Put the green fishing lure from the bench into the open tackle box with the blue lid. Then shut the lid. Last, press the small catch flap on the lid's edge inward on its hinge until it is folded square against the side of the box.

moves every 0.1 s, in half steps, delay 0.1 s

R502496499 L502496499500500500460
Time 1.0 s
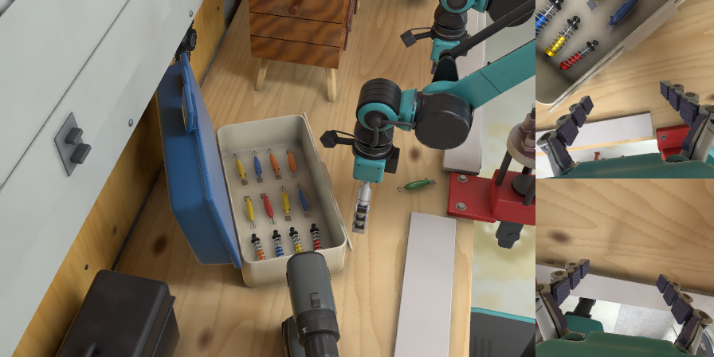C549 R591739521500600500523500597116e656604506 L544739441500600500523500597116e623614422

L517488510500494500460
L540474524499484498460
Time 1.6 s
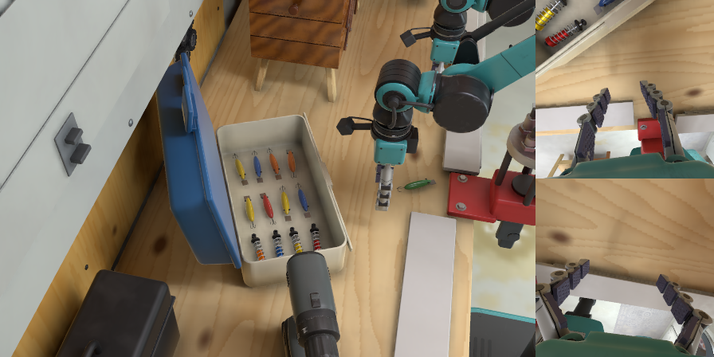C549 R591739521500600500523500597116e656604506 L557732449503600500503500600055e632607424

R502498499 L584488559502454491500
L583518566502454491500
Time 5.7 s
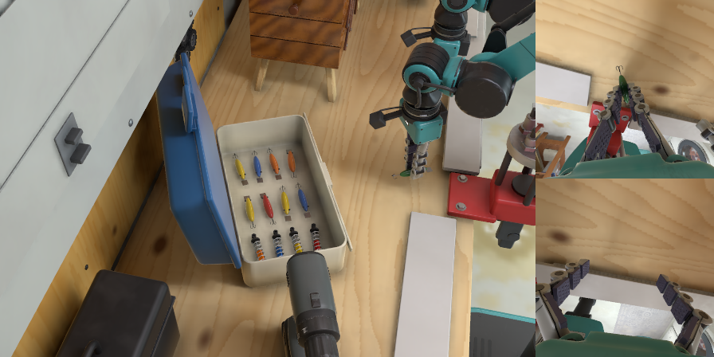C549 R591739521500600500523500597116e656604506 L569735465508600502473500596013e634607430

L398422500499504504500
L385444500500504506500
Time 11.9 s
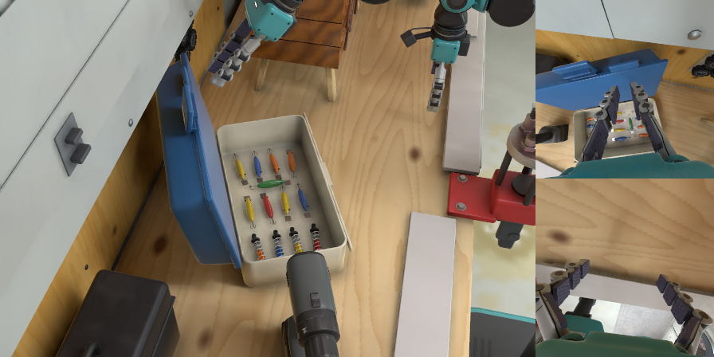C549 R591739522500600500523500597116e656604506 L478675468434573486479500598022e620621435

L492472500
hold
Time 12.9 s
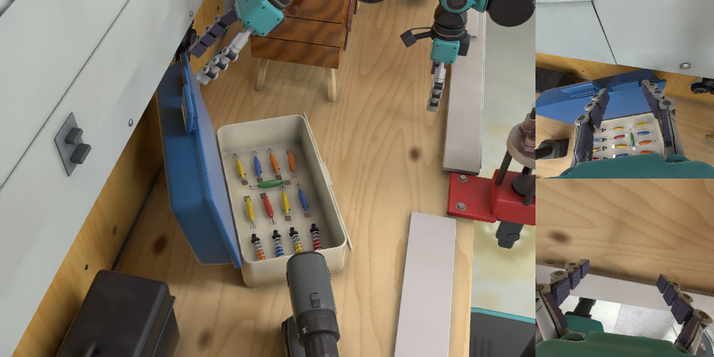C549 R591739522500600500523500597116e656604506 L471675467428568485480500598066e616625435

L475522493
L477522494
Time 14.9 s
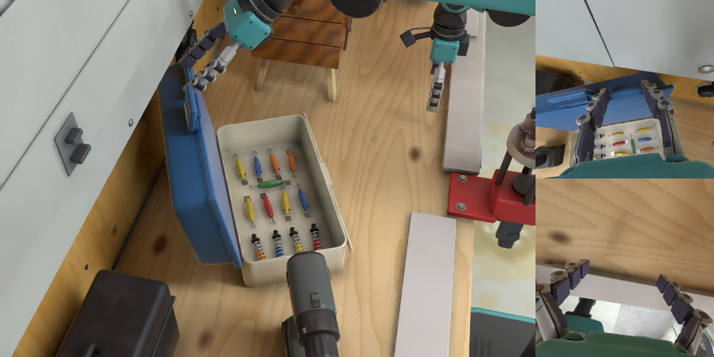C549 R591739522500600500523500597116e656604506 L469679467429568485480500598059e616626436

L610500520503500489500
L616508521502502487500
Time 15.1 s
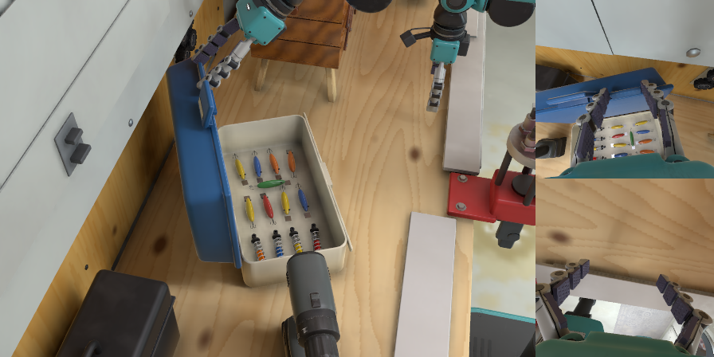C549 R591739522500600500523500597116e656604506 L477678468430570485479500598059e622619435

L618522520504502486500
L614532521504502484500
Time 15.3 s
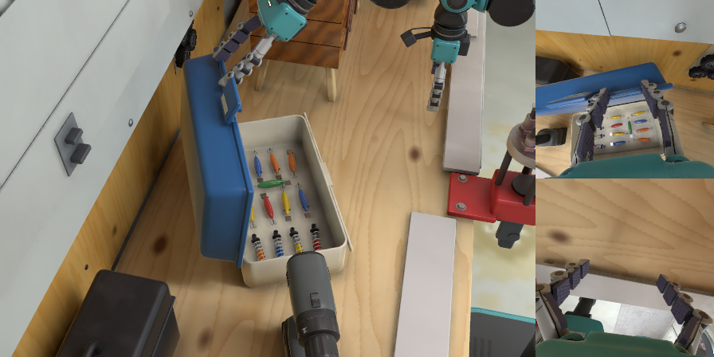C549 R591739522500600500523500597116e656604506 L487679470432572486479500598059e627613434

L610544520502502487500
L605556518502500487500
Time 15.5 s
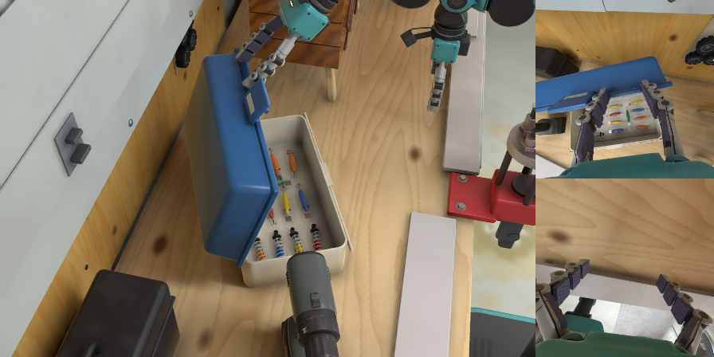C549 R591739522500600500523500597116e656604506 L497682472435575486480500598059e632610434

L599566517502500487500
L592576515504502484500
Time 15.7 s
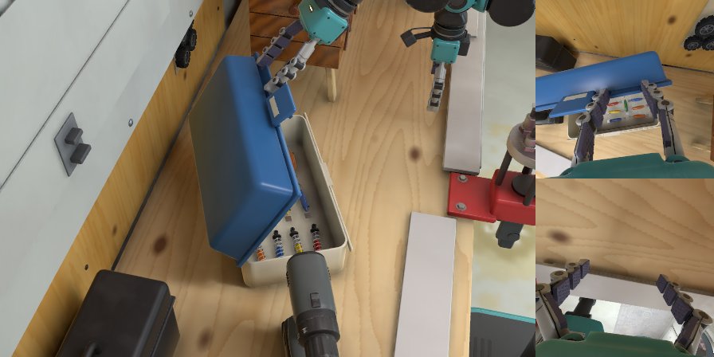C549 R591739522500600500523500597116e656604506 L505687474437577487479500598060e636607434

L583584514504502484500
L574592512504502486500
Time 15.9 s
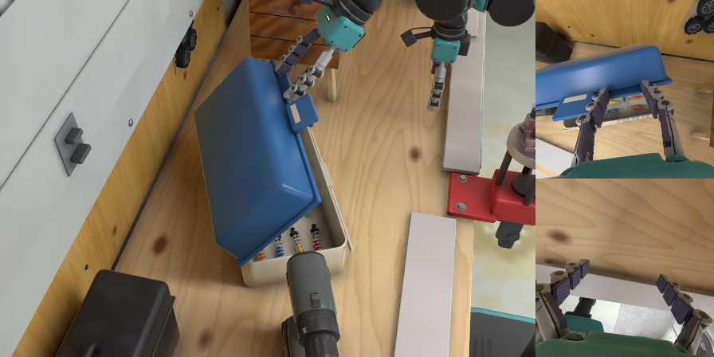C549 R591739522500600500523500597116e656604506 L513694476440579487479500598060e637607434

L563598509502502487500
L552600508502502487500
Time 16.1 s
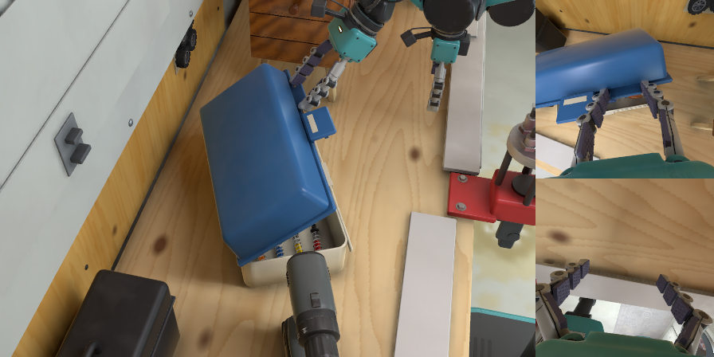C549 R591739522500600500523500597116e656604506 L519702477442581488480500598060e637607436

L538590504502500487500
L528578502503502489500
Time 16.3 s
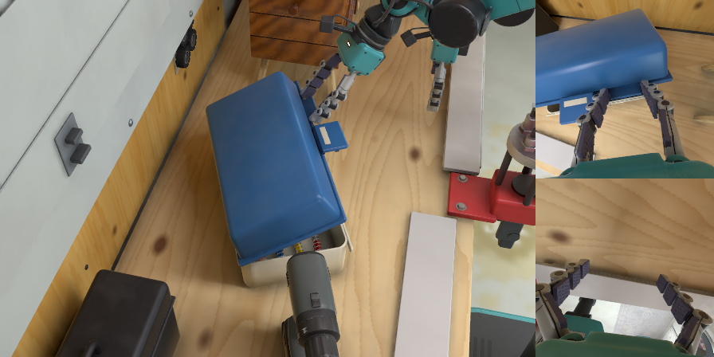C549 R591739522500600500523500597116e656604506 L523711478445583488479501598060e635609438

L519560501504502491500
L512546499
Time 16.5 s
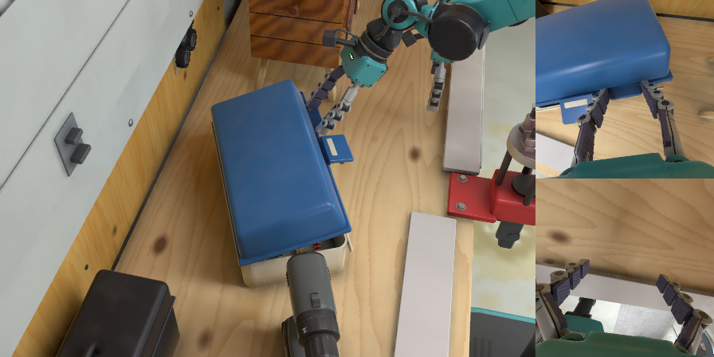C549 R591739522500600500523500597116e656604506 L525718478447584488479501598059e633611439

L508530498503502495500
L506522498
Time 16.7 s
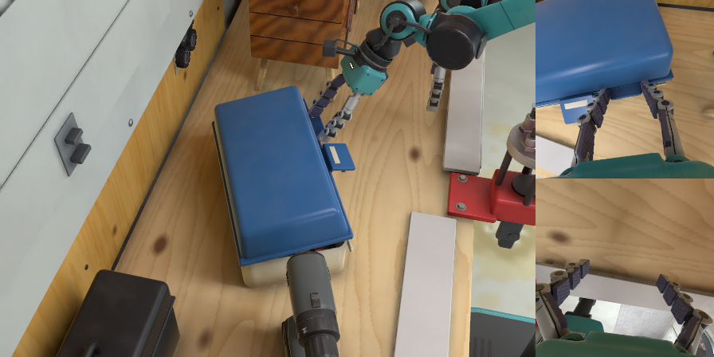C549 R591739522500600500523500597116e656604506 L526722478449585489480500598059e632612440

L506514498
L504510499501500498500
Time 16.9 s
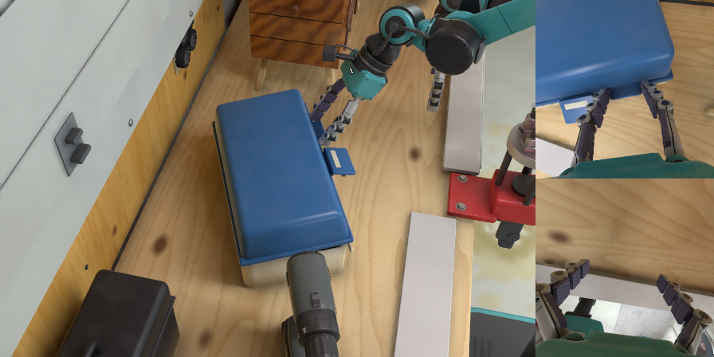C549 R591739522500600500523500597116e656604506 L526724478449585489480500598059e631613440

L503508497
L503508497
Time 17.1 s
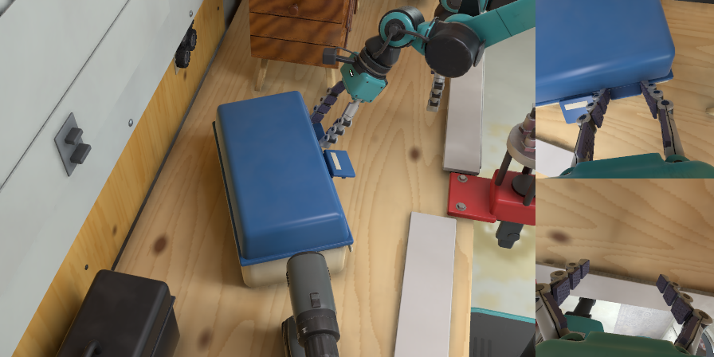C549 R591739522500600500523500597116e656604506 L526725478449586489480500598059e631613440

L503506497501500498500
L503506497
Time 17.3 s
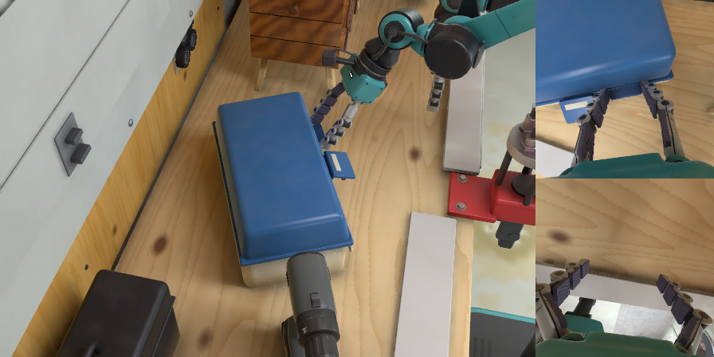C549 R591739522500600500523500597116e656604506 L526726478449586490480500598059e630614440

L503506497
L503506497
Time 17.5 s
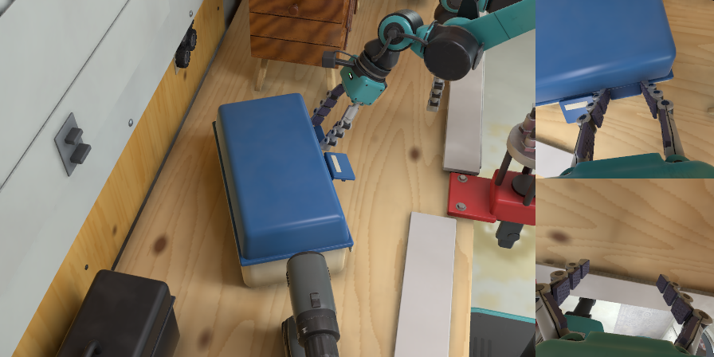C549 R591739522500600500523500597116e656604506 L526727478450586490480500598059e630614440

hold
hold
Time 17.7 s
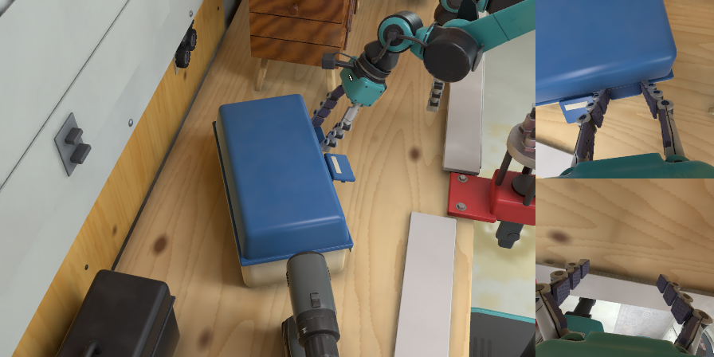C549 R591739522500600500523500597116e656604506 L526727478450586490480500598059e630614441

L501496498500500500500
hold
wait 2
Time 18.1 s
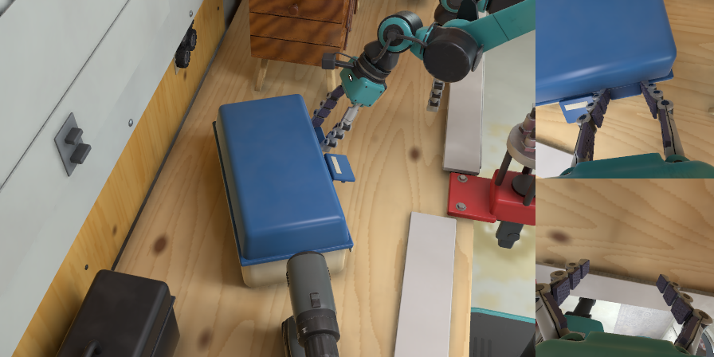C549 R591739522500600500523500597116e656604506 L526727478450586490480500598059e630614441

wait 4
L501496498500500500511
hold
hold
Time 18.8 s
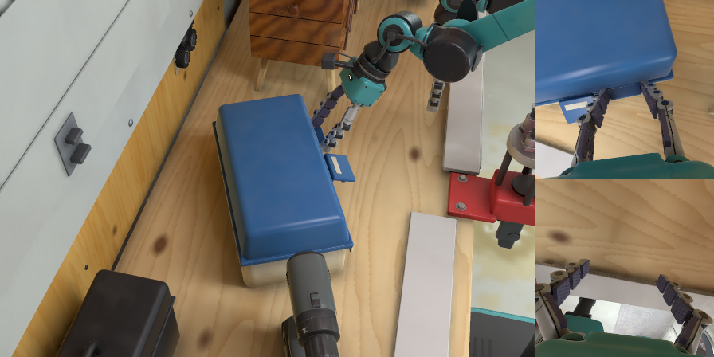C549 R591739522500600500523500597116e656604506 L526727478450586490480500598063e630614441

hold
hold
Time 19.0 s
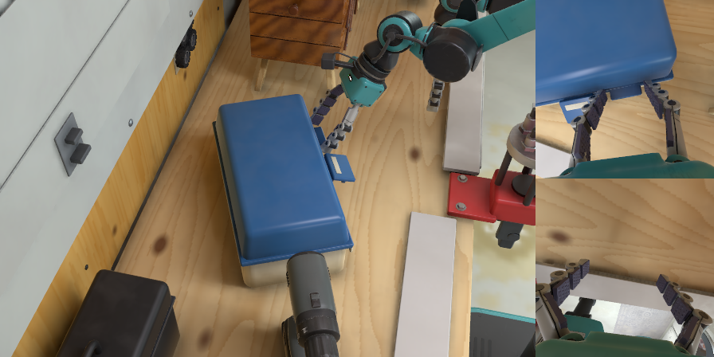C549 R591739522500600500523500597116e656604506 L526727478450586490480500598070e630614441

L508490500
L517476501499500498500
L526464503
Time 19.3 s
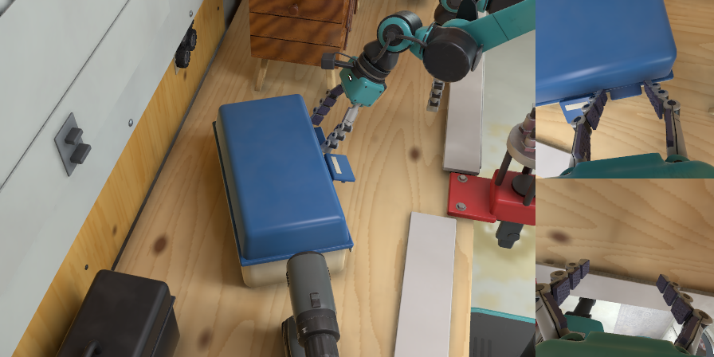C549 R591739522500600500523500597116e656604506 L526727478450586490480500598070e631614440

L528458504
L523464502
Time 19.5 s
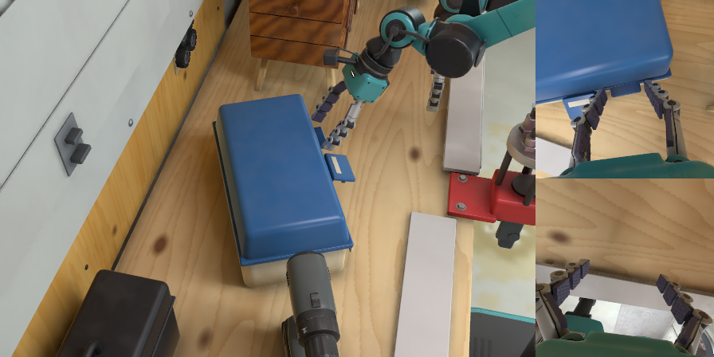C549 R591739522500600500523500597116e656604506 L529724479451586489480501598070e633611439

hold
hold
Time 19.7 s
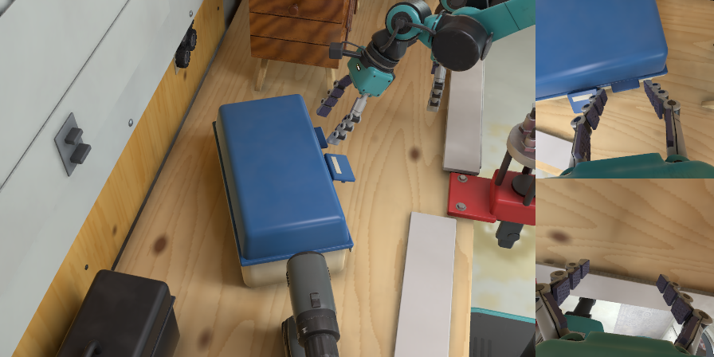C549 R591739522500600500523500597116e656604506 L531721479451586489480501598070e635610439

L502496499
hold
